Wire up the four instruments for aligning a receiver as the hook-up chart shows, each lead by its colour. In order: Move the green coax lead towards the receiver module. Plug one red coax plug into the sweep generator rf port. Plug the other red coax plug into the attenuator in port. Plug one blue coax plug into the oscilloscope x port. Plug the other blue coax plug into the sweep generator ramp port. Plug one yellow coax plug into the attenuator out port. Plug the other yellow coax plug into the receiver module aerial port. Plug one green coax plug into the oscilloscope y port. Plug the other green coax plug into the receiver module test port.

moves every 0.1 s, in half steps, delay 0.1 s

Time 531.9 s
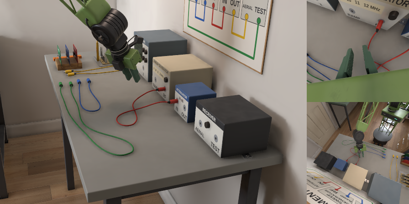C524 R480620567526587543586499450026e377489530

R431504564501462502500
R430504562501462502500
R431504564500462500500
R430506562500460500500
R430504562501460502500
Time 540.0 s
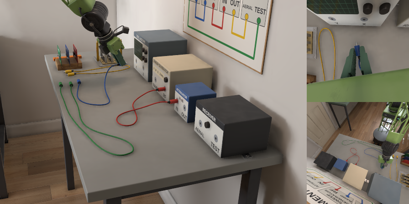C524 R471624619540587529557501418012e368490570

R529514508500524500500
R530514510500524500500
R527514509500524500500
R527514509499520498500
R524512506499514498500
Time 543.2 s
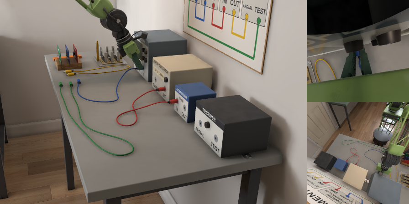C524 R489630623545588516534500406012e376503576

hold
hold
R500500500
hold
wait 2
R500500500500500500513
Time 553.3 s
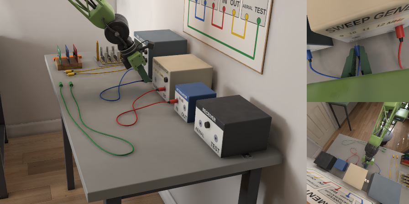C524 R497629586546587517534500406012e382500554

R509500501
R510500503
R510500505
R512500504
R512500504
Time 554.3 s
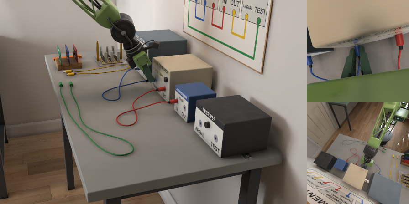C524 R501629588545588516534500406012e384504555

hold
R507500502
R503500501
R500500500
R497500499
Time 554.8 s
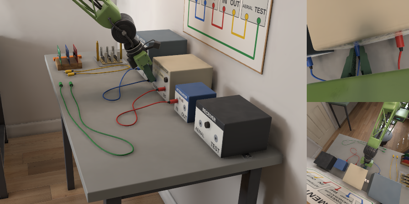C524 R501629588546587516534500406012e383504555

hold
hold
R500500500
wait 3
R500500500500500500514
hold
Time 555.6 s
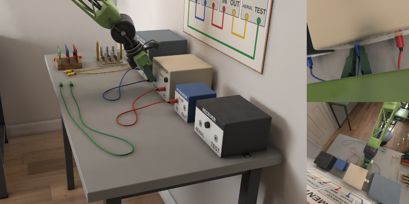C524 R501629588546587517534500406019e383504555

hold
hold
R496494500
R487480499500498500500
R480468497500492500500
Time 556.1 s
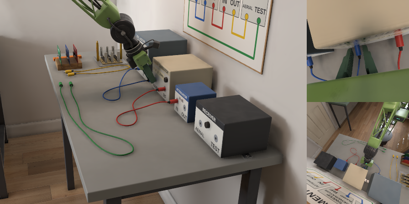C524 R500627588546587517535500406026e382502554

R477470501500482500500
R475476503500472500500
R475480508500466500500
R471480509500462500500
R467484513501460502500
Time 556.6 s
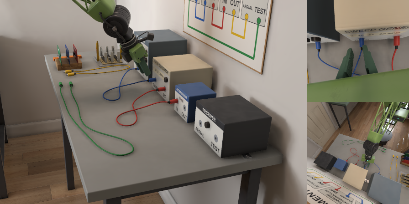C524 R493621589541587528557499418026e379495550

R465488514501458502500
R464494517500456500500
R462496517500456500500
R462496517500456500500
R462498517500456500500
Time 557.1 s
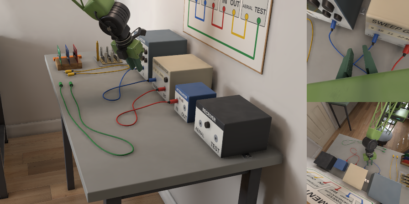C524 R483619593525587542586499450026e377493548

R462500517501456502500
R462500517501456502500
R462500517502456499500
R460500518502458499500
R462502517501458502500
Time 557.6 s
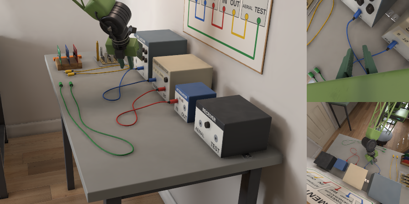C524 R472619598507587549599499487026e378493548

R462502517499456503500
R462504517500456500500
R462502517500456500500
R463502515501456502500
R463502515501456502500
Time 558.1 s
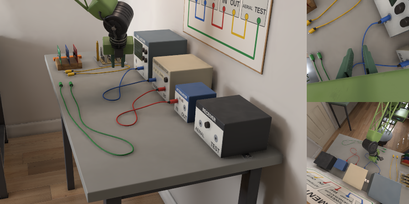C524 R463620602488587548597500524026e379496551

R461502515500458500500
R462502517500458500500
R462502517500456500500
R463502515500456500500
R461502515500458500500
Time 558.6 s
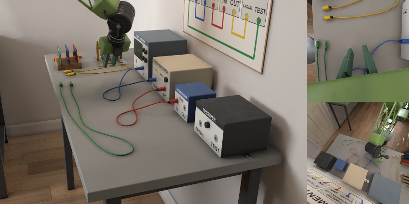C524 R452620607469587539578499563026e380499556

R463504515501458502500
R463504515501456502500
R463502515498456501500
R463500515498456501500
R463502515500456500500
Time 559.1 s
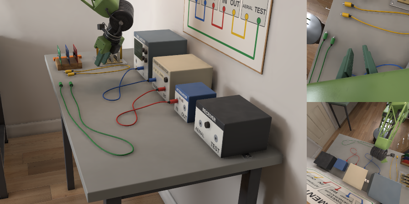C524 R443621611457587525550500587026e379501564

R464504512500458500500
R463500515500458500500
R464502517500456500500
R465504514501456502500
R465504514498458501500
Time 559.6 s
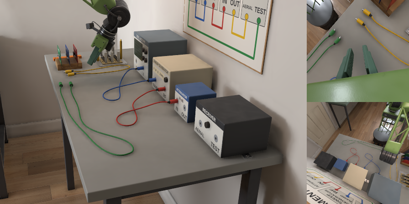C524 R433621614451587507512499599026e376502574

R464504512498458501500
R463506515500456500500
R465508514500456500500
R456512519500464500500
R439518526500480500500
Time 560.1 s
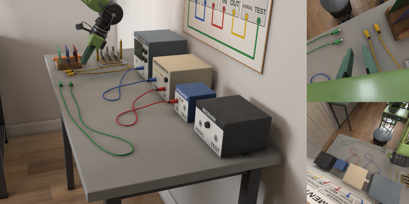C524 R423623619452587488475500597026e370500584

R436526528500492500500
R449526522
R467522515
R483512507
R493506503
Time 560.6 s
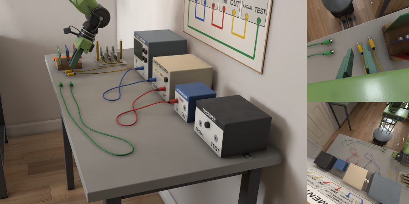C524 R411629624452587486471500596026e366498589

R498502501
hold
hold
R501508502500500500497
R501518502
R501528502498498501500
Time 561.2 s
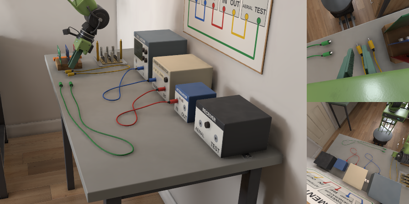C524 R411631624452587486471500596023e366499590

R501534502
R499532503
R500524500
R500516500
R501510502
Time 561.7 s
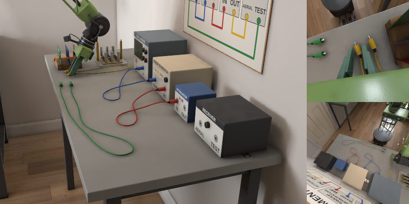C524 R411638624452586485470500595023e368504592

R500504500
R500500500500500500477
hold
hold
hold
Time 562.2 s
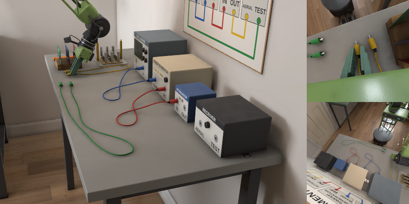C524 R411639624452586485470500595013e369504592

hold
hold
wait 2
R503482497
R508460493
R519430482
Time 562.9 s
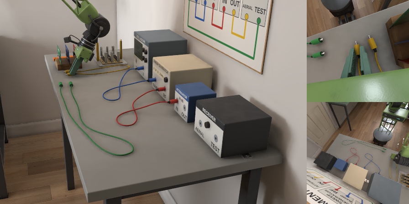C524 R412636624452586485470500595012e368502591

R526412473500504500500
R529410469500518500500
R528422474500534500500
R528436474501540502500
R531442469501542502500
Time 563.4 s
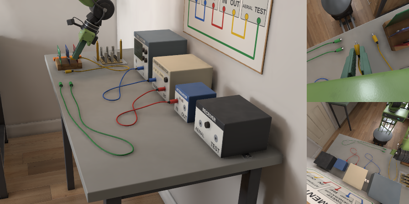C524 R419614617450587495490500600012e366491579

R534450465500542500500
R538460461500542500500
R543468455500542500500
R545476450500542500500
R544484448502542499500
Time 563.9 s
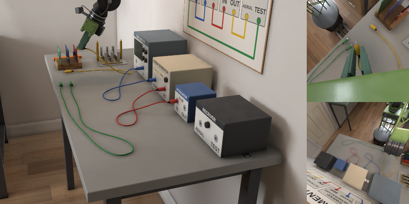C524 R428604607451586512525500597012e368486564

R546492447500542500500
R546498447500540500500
R546502447499540498500
R547504445500542500500
R547506445500542500500
